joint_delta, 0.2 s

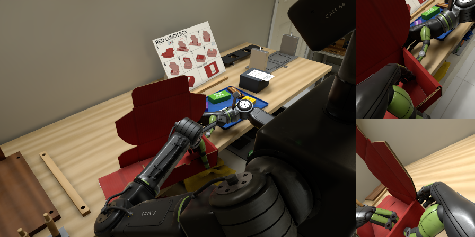R joints 12 22 -3 87 93 -64 5, 484 -135 855, -17 94 -31, 98 18 1, 61, tips 13 7 124, 20 83 126, 4 84 125, -12 81 122, -28 82 109. L joints 50 20 -71 110 40 -73 58, 392 -70 839, -22 -22 -95, -88 46 10, 85, tips 15 4 124, 17 -94 125, 4 -98 125, -12 -98 122, -28 -97 106. Torso joints 401. Base. Camera -58 435 1482, 61 -54 -58, -68 -73 -3

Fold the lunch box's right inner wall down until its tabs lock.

R492494497513488517510484t503513500i500496500m500497500r499500500l500502500 L505481496489511503490499t500497500i506498500m500500500r500500500l500498500 B500500500
